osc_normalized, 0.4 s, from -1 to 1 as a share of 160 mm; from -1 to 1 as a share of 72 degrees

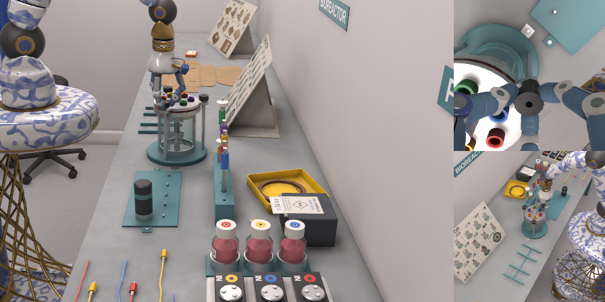R 421 62 193, 0 0 -100, -95 -32 0, 21, tips 0 -19 146, 17 9 146, -14 9 146. Base. Camera 705 -1297 668, -7 91 -41, 100 9 3

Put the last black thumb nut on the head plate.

[0.000, 0.000, 0.000, 0.001, -0.002, -0.012, 0.81, 0.000, -0.071, 0.031, 0.089, 0.047, 0.051, -0.073, 0.050, 0.047, 0.000, 0.000, 0.000]
